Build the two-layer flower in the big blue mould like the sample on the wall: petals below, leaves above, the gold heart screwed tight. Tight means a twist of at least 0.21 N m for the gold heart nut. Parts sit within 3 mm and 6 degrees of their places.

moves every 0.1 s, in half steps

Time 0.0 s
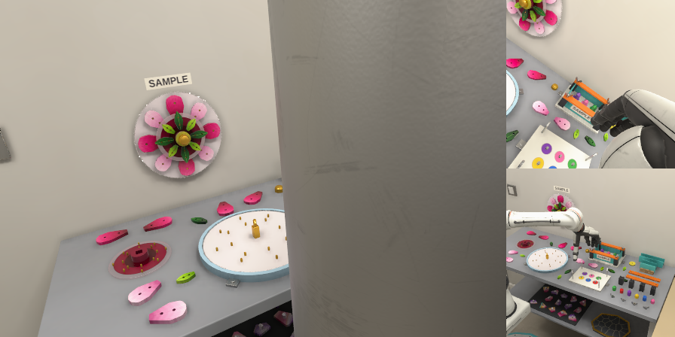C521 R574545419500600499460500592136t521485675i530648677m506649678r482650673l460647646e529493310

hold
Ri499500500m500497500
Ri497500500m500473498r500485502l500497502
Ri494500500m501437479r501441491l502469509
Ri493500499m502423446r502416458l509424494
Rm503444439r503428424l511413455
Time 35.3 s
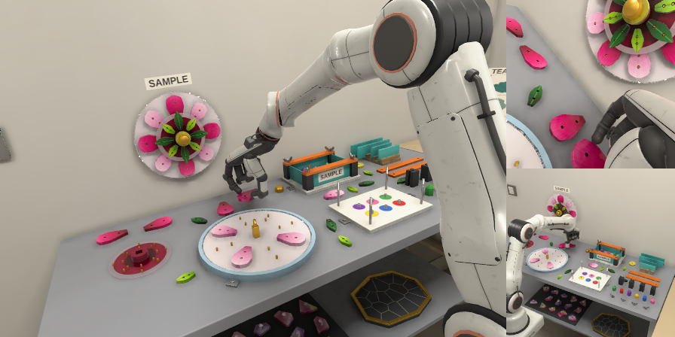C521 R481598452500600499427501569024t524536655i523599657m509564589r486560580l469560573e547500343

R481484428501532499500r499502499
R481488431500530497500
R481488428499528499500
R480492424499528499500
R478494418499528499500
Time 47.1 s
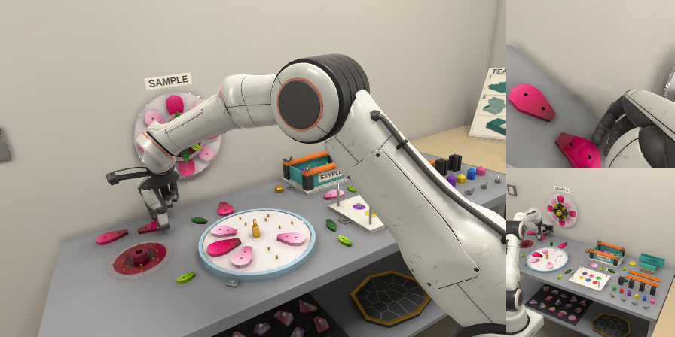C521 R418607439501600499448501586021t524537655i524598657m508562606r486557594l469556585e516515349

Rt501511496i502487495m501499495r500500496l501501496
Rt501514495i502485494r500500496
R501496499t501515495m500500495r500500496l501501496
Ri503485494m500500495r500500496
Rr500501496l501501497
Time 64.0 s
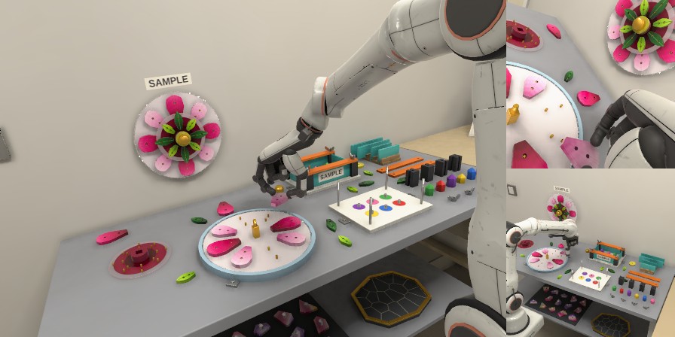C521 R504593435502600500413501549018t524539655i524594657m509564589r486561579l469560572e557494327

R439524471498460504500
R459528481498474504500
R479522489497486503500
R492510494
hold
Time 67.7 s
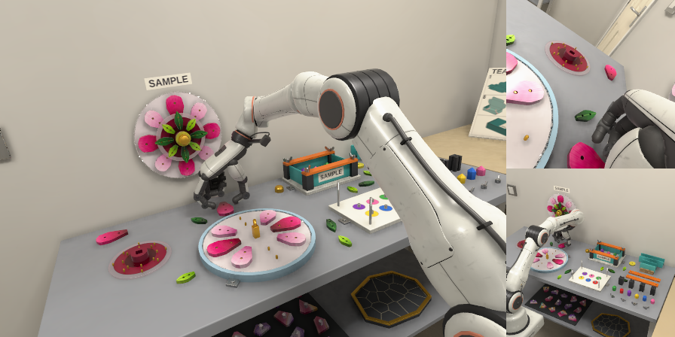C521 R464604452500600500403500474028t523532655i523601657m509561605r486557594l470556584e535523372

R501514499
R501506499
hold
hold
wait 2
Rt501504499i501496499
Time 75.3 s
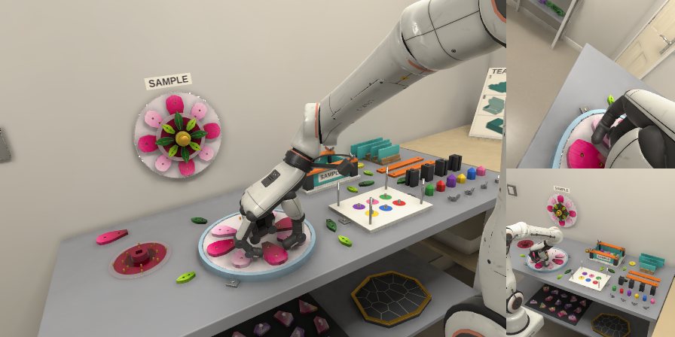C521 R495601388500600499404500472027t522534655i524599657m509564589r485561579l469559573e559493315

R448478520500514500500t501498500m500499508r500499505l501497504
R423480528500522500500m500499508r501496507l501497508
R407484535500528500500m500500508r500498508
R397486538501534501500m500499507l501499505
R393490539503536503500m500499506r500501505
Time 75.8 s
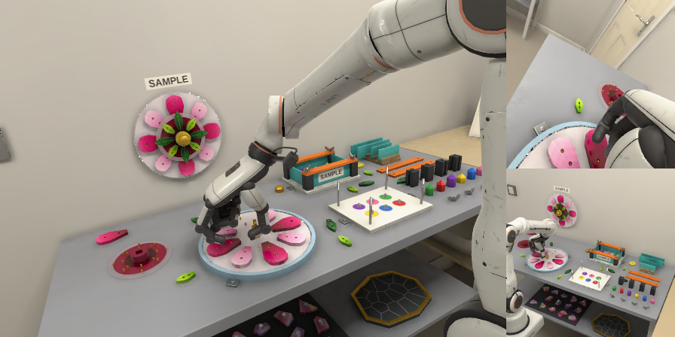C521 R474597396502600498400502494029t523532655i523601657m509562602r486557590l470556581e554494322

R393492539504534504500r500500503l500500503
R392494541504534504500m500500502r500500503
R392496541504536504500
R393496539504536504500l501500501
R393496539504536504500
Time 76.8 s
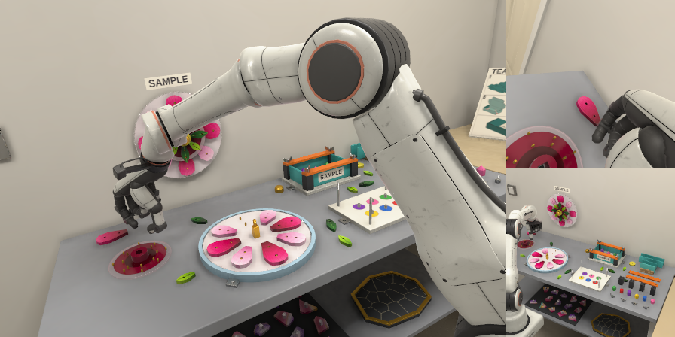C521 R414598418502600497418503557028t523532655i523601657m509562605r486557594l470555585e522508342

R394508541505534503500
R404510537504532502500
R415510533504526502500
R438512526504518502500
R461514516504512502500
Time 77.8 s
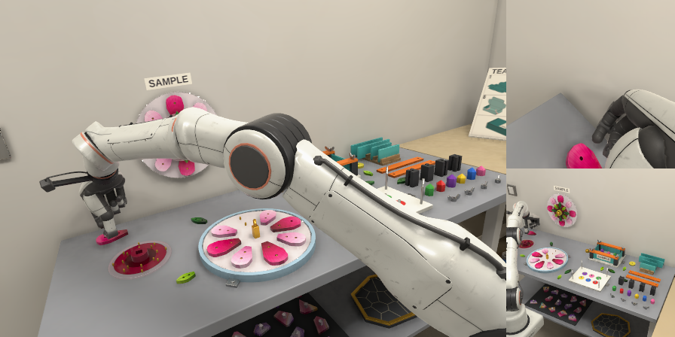C521 R386603428501600499437501578028t523532655i523601657m509562605r486557594l470555585e498533350

hold
R503496500
hold
R503496500
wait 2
R501510499
R503520497
R503522497
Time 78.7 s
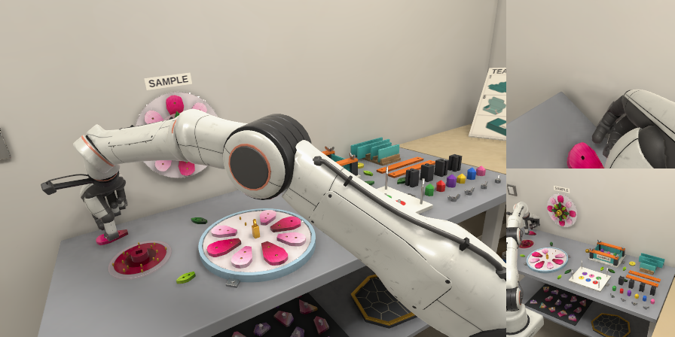C521 R386605428501600499437501578028t523532655i523601657m509562605r486557594l470555585e498533350

R503512500
R503504500
hold
hold
hold
Rt501504500i501495500
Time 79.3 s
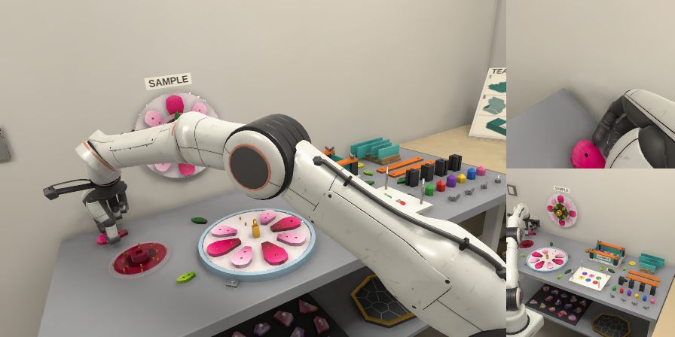C521 R386607428501600500437501578028t523532655i523601657m509562605r486557594l470555585e498533350

hold
Rt501507500i500495500
Rt500501499i500499499
Rt501506498i501494498m500500498r500500498l500500498
Rt501512496i502489496m500499495r500500496l501500496
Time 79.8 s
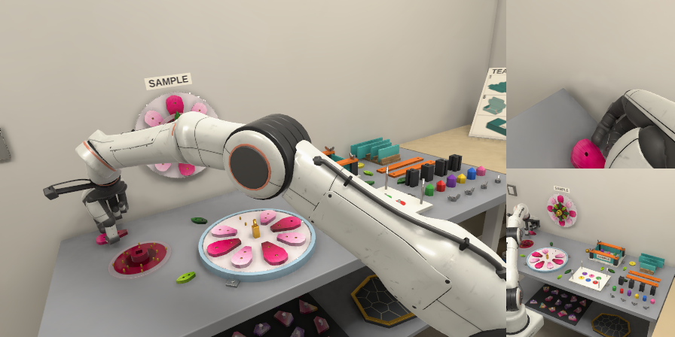C521 R386607428501600500437501578024t524535655i524598656m509562604r486557593l470556584e498533350

Rt502516494i503485494r500500496
Rt501516494m500500495r500500496l501501496
Rt501517494m500500495r500500496l501501496
R501496499r500500496
Rm500500496r500501496l500501497
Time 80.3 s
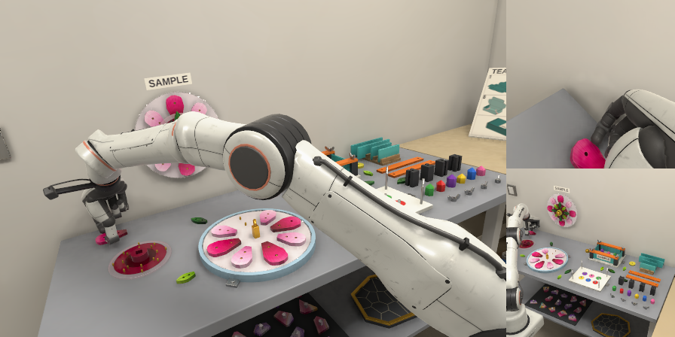C521 R386607428501600500437501578023t524535655i524598656m509561596r486557586l470557578e498533350

Rm500500496r500501496l500501497
hold
Rm500501496r499501496l500501497
hold
R510488499500502500500
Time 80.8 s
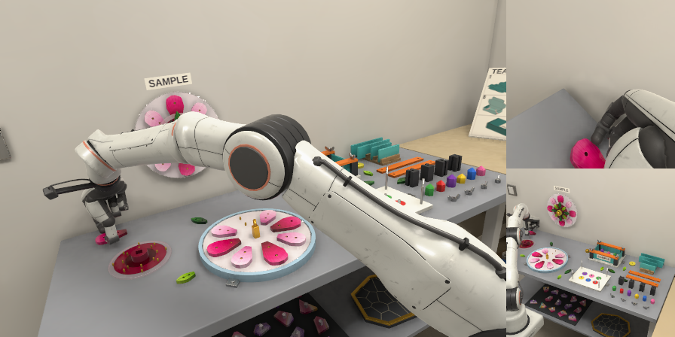C521 R386607428501600499437501578024t524535655i524598656m509562591r486558581l469558573e498533350

R518474500500506500500m500502498r500502498l500501499
R541462498501516501500
R572460497501532501500
R599462497500546500500r499502499
R612470499499554499500
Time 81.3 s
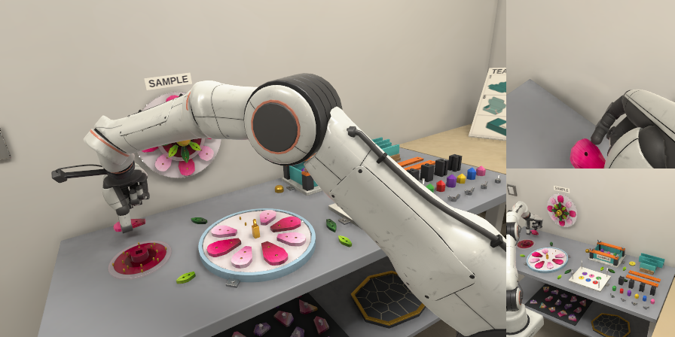C521 R401599428500600500457500590025t524535655i524598656m509564589r486560580l469559573e507520345

R615480499500558497500
R615486496499560496500
R615488496499558496500
R615490499499558496500
R616494498499560496500
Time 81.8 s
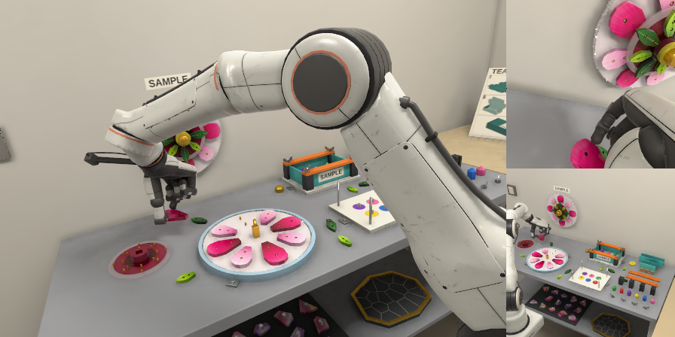C521 R435595428499600500517501599025t524535655i524598656m509564589r485561579l469559572e519508338

R616496498499560496500
R615498499499558496500
R618502499497558494500
R616506498497558494500
R608510498499554496500
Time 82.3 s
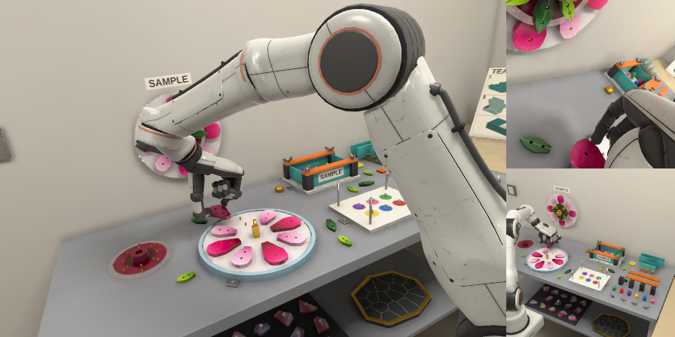C521 R465595428499600500566501575025t524535655i524598656m509564589r485561579l469559572e526504337

R591512499499544496500
R565516498497528497500
R538514498497514497500
R517506498499506496500
R504500499
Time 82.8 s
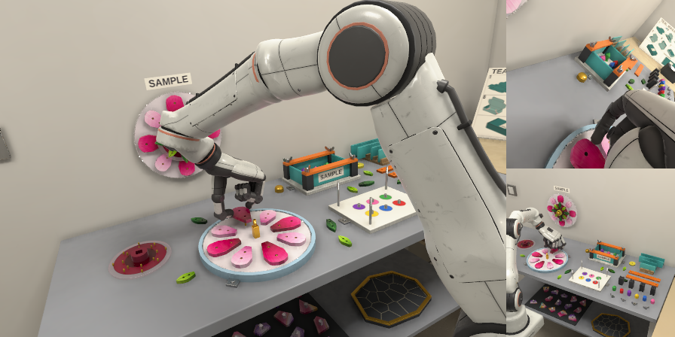C521 R477598428500600499579500562025t524535655i524598656m509564589r485561579l469559572e529503338

hold
hold
R501504499
R503510497
R504512499
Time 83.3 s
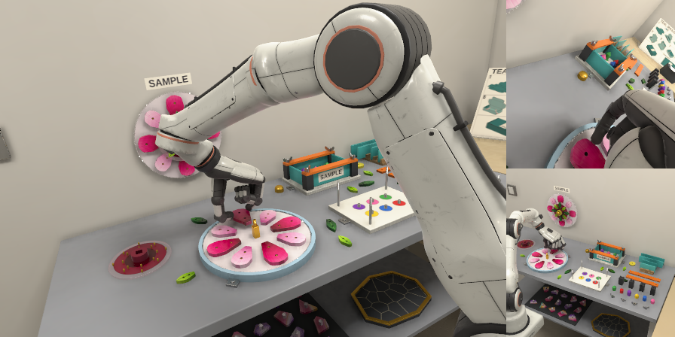C521 R477600428501600499578500562025t524535655i524598656m509564589r485561579l469559572e528504339

R503510500
R503512500
R503510497
R501506499501500501500
hold
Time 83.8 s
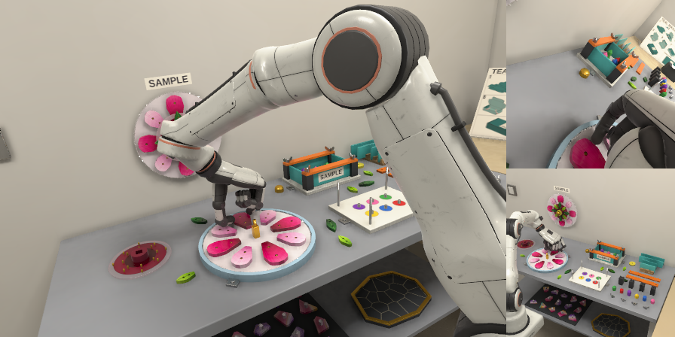C521 R477603428501600500579500562024t523535655i524597656m509564589r485561579l469559572e528504339

hold
R503498500t502512496i502488496
Rt500504499i500496499
R503496500t500499500i500501500
R500494500t500499500i500502500
R493484495t500497500i500503500
R482474489t500498500m500499503r500499502l500499502
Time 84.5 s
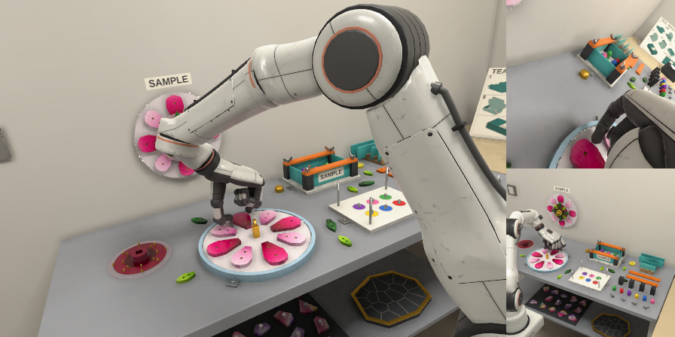C521 R477601428501600500579500562026t523534655i524599656m509564589r485561579l469559572e528504339

R456470478500498500500m500499507r500498506l501497504
R427472466500496500500i499500500m500499508r500498505l502496506
R408476457500494500500m500500509r500498509l501499505
R399484453499492501500m500500508l501499504
R396492453499492501500m500499507r500499507
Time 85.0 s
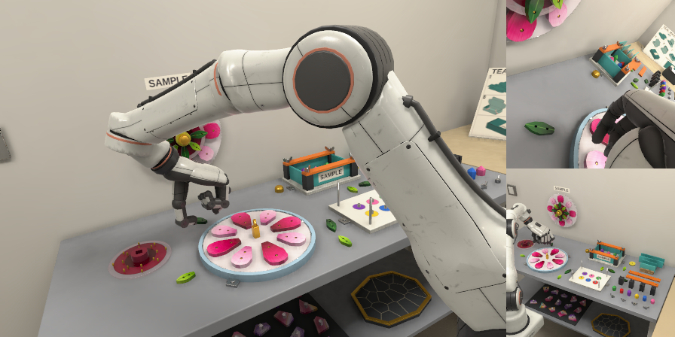C521 R453594417501600500575499566028t523532655i523600656m509563602r486558590l469556580e519508338

R395496452499494501500r500500503l501500502
R395502452499494501500r500500503l501500502
R398506452499492501500m500500501l501500503
R403512455
R417514461500494503500l500500502
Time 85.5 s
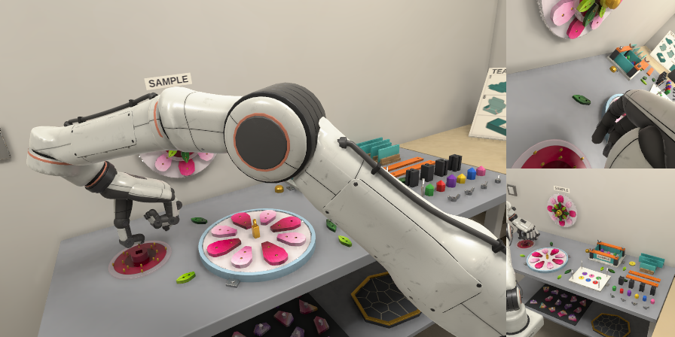C521 R425596404502600500572499569027t523532655i523600656m509562605r486557594l470555583e501522337

R441518473
R464518484
R483510493
hold
hold
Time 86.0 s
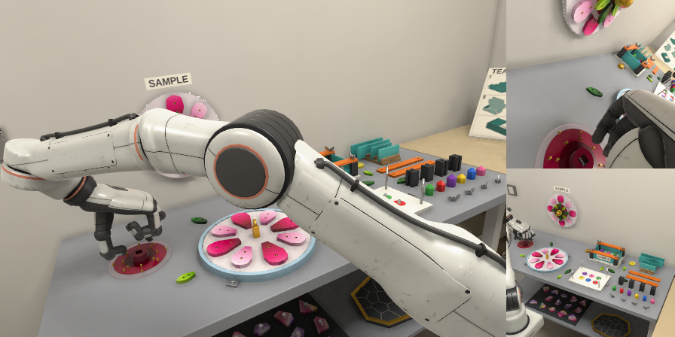C521 R418599401501600499571500571027t523532655i523600656m509562605r486557594l469555584e494529336

hold
R504510502
R504520502
R504524499500498500500
R503522497
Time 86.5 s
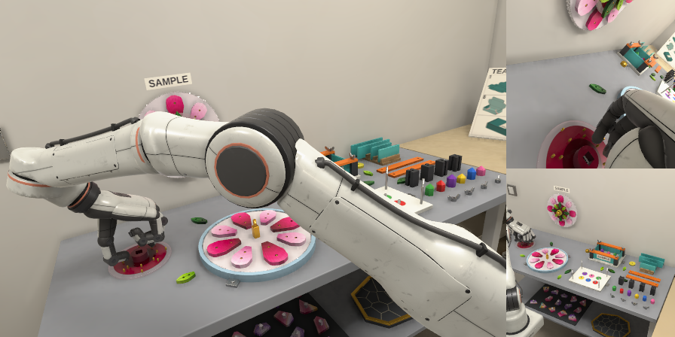C521 R418604401501600499570500571027t523532655i523600656m509562605r486557594l469555584e494529336

R501516499
R501512499
hold
R504500499
hold
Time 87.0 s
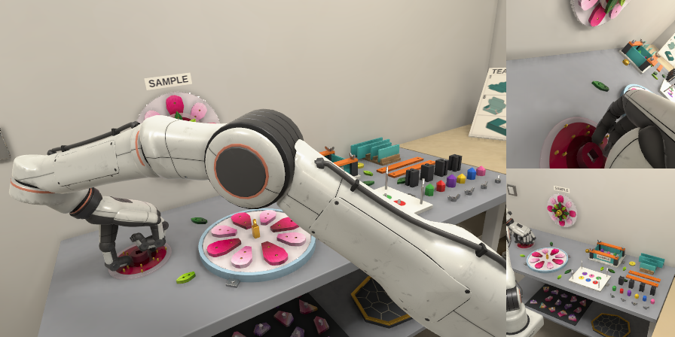C521 R418607401501600499570500571027t523532655i523600656m509562605r486557594l469555584e494529336

hold
Rt501505499i500497500
R501498499t502507499i501495500
hold
Rt501504500i501495500
Rt500499500i501495500
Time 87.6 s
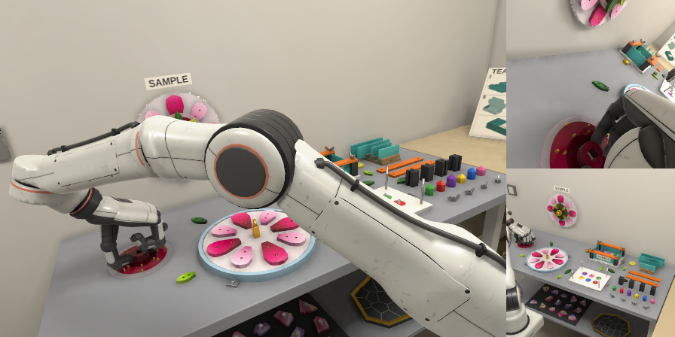C521 R418607401501600499570500571019t524539654i524595657m509562605r486557594l469555584e494529336

Rt499501499i500497498m500500499r500500499l501500499
Rt500505498i501494497m500500495r500500496l501501497
Rt500511497i501491496l501501496
Rt501510497m500500495r500500496l501501496
Rt501511497i501490497m500500496r500500496l501501497
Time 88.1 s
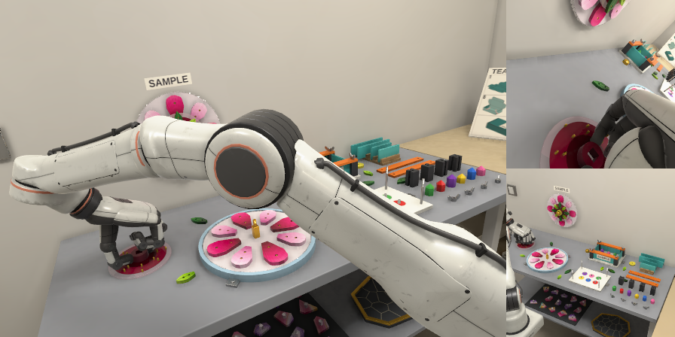C521 R418607401501600499570500571017t524539654i524593656m509562600r486557590l470556580e494529336

Rm500500496r500500496l501501497
Rm500500496r500501496l500501497
Ri502489496m500500496r500501496l500501497
R503494500m500500496r500501496l500501497
R506482500m500500496r500501496l500501497
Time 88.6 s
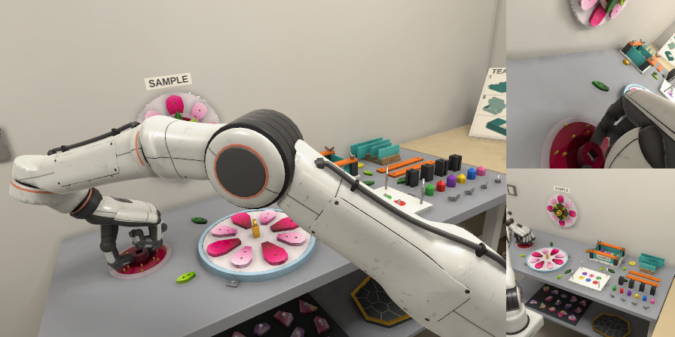C521 R418607401501600499570500571017t524540654i524593656m509562594r486558584l469558575e494529337

R514466501m500501496r500501496l500501497
R535450501
R561442502m500502498r499502498
R585444505
R600452507
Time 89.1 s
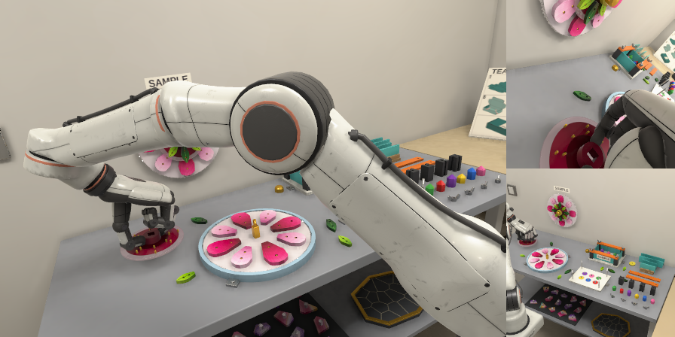C521 R430595402500600500570500571018t524540654i524593656m509564589r486560580l469559572e505516334

R609462507499498499500
R609470507
R609476507
R611480508500500497500
R613486506
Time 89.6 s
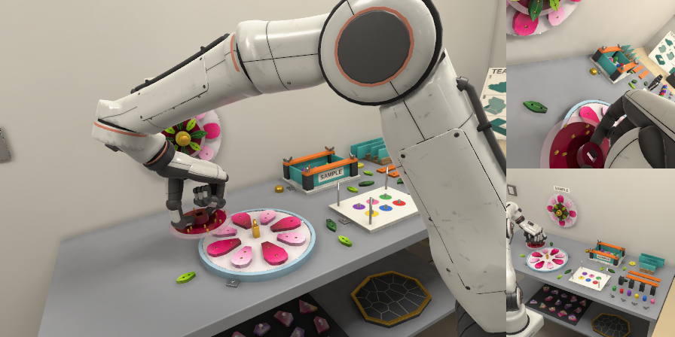C521 R460587405500600499569501572018t524540654i524593656m509564589r485560580l469559572e529500328

R611490508
R603496507501498499500
R592500507
R568508504
R542512502
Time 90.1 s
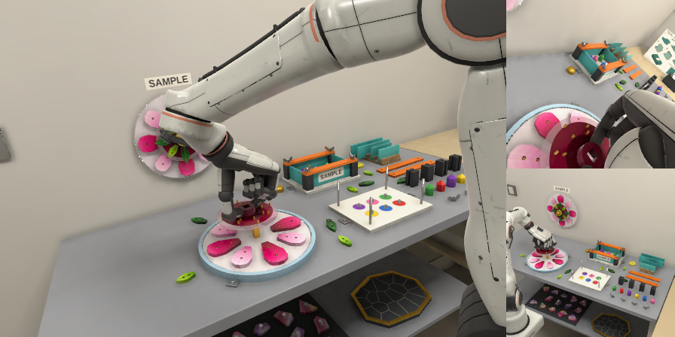C521 R485587407499600499568501573018t524540654i524593656m509564589r485560580l469559572e547494320

R518508502
R507502502
hold
R501498499500500497500
hold
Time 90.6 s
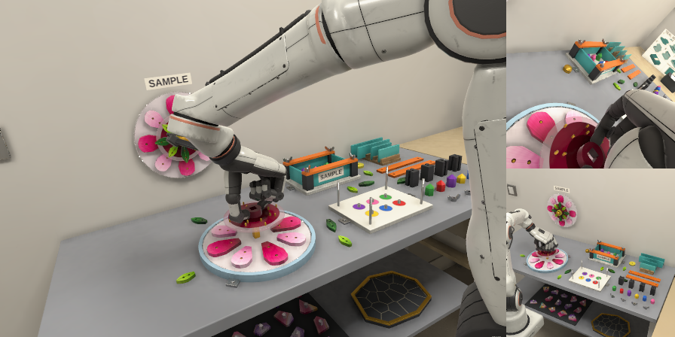C521 R488588407501600499568500573018t524540654i524593656m509564589r485560580l469559572e548494320

hold
hold
Rt502511496r500501499
R503502500
R503512500500500503500
R501520499
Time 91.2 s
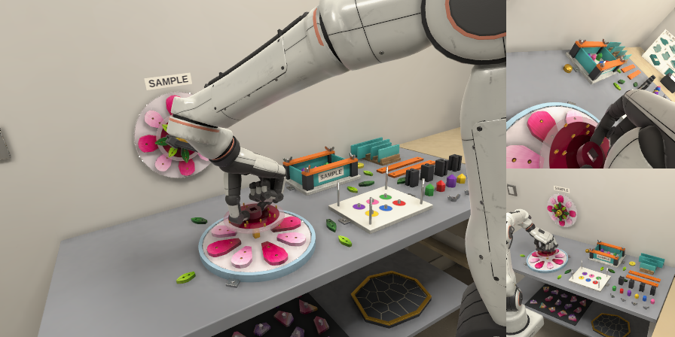C521 R487590407501600499568500573018t525540654i524593656m509564589r486561579l469559572e547494320

R501522499
R501522499
R503516500
R503514500
R503516500
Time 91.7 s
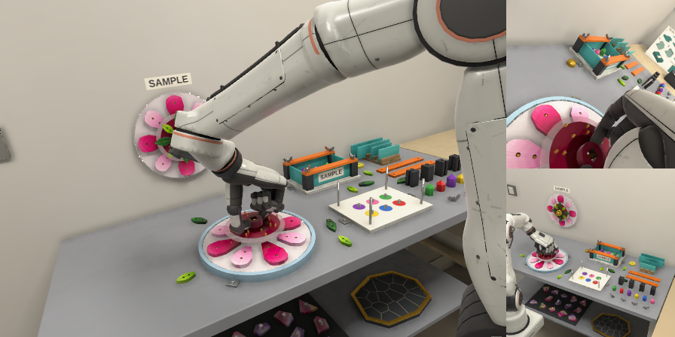C521 R487596407500600499568500573017t525540654i524593656m509564589r486561579l469559572e546495321

R501518499
R501518499
R500514500
hold
hold
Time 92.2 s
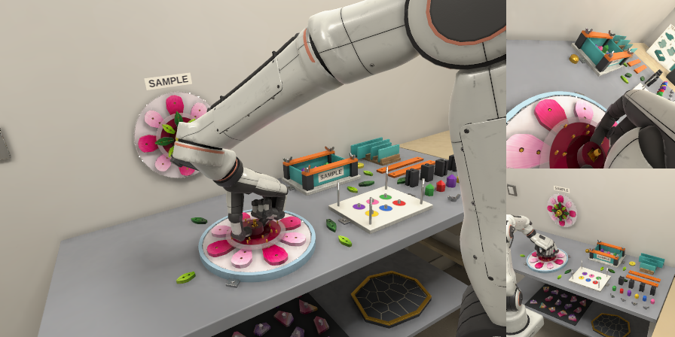C521 R487600407500600499568500573017t524540654i524593656m509564589r486561579l469559572e545495322

hold
Rt501505498i501495498
R503498500t499500500i500499500
R503496500t500499500i500501500
R500494500t500499500i500501500
R494486505t500499500i500501500
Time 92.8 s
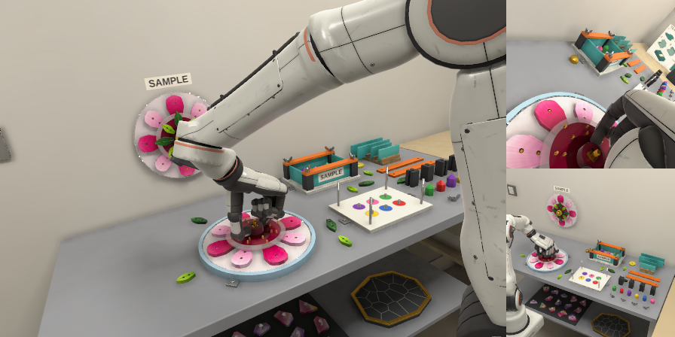C521 R487599407500600499568500573021t524538654i524595657m509564589r486561579l469559572e545495322

R484478515501498499500
R460476533501490499500
R436480552500486500500i500501500m500498506r500498505l501498504
R421490565499482501500m500497510l500498504
R415498570500480500500m500497511r500497510l501497508
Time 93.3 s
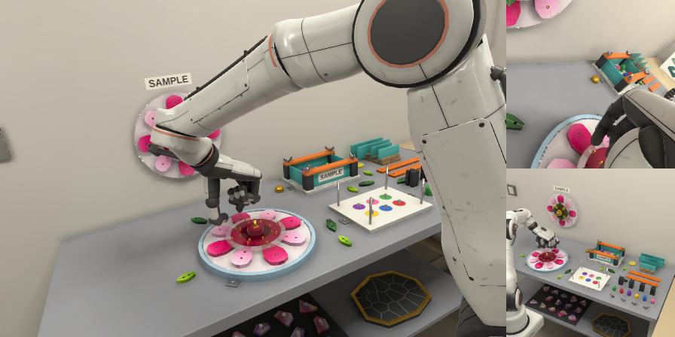C521 R471595420501600499559500580020t524537654i524596657m509562597r486559584l469557576e536498329

R414506575501480501500m500500509l500499505
R412512573501480501500m500501506r500500505l501500505
R420518566503482503500r500500503l501500502
R430522557503484503500m500500502r500500503l501500502
R452524540503488503500l500500502
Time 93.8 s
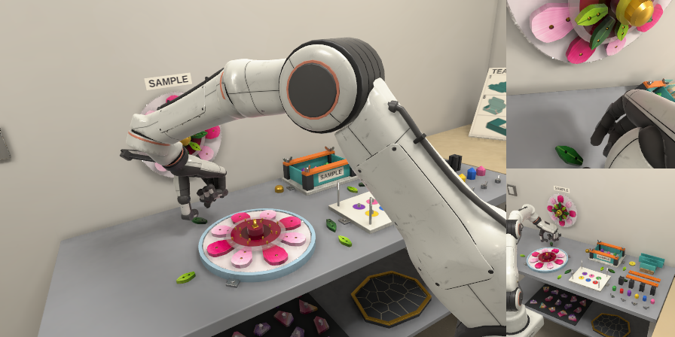C521 R449600438503600498546500589021t524537654i524596657m509562605r486558592l470556582e518511343

R473522524503492503500r500499502l500500502
R490512509
Rr500500501l501499501
hold
hold
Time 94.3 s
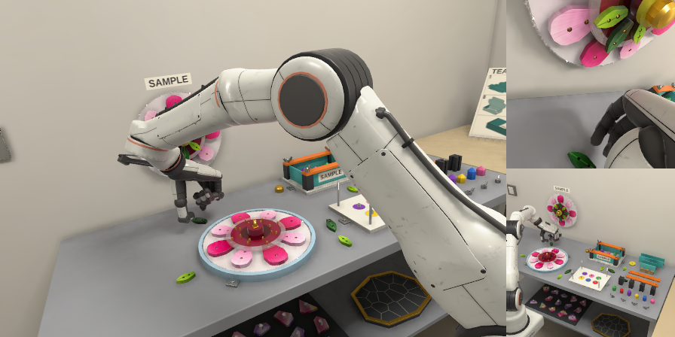C521 R447602440501600499543500590020t524537654i524596657m509562605r486557594l470555584e516513346

R503502497501502501500t500503500i500497499
R503506497t500505500i500494499
R501510499i500495500
R501514499i500496500
R501516499t500502500i500498500
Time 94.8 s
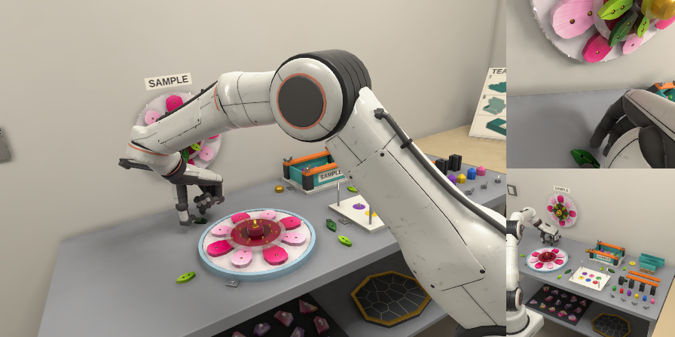C521 R447606439501600500544500590013t524542654i525590657m509562605r486557594l470555584e515514346

R501512499
Rt500499500i500498500
R504500499t501502498i501495498m500500498r500500497l500500498
Rt501500500i500499500m499500501r500500499l500500501
Rt500501500i500501500r500500501l500500501
Rt500501501i500499501r500500502
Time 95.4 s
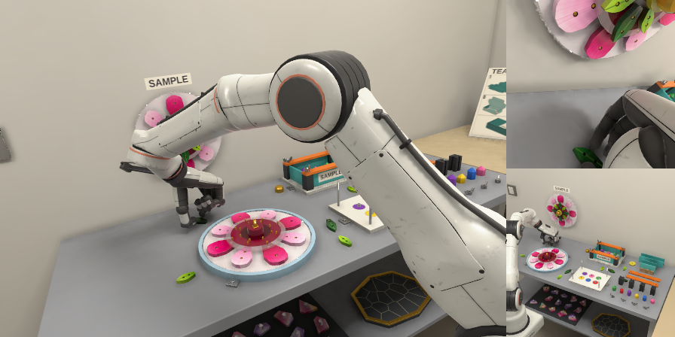C521 R447607439501600500544500590010t525543654i525588656m509562604r486557592l470555584e515514346

Rt500505501i501496501r500500501
Ri500495500
Rt500505500i500495500
Rt500503500i500495500
Rt500500499i500497499m500500499r500500499l500500499
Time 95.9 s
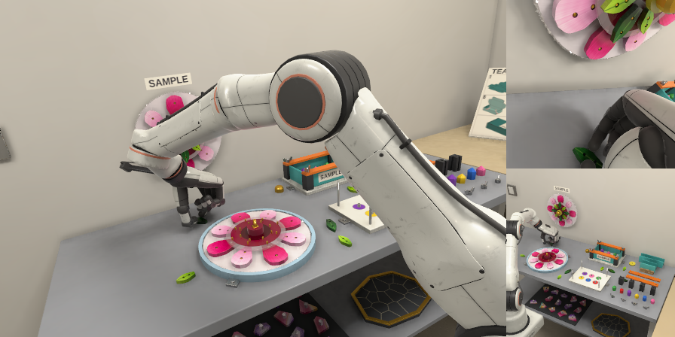C521 R447607440501600500544500590004t525547656i525585658m508561605r486557594l470555585e515514346

R501498499t500503497i501496497m500500496r500500496l501501497
Rt500505497i501494496m501500495l501501496
Ri501495497m500500495r500500496l501501496
Rt501507497i501494497m500500495r500500496l501501496
R503496500m500500496r500500496
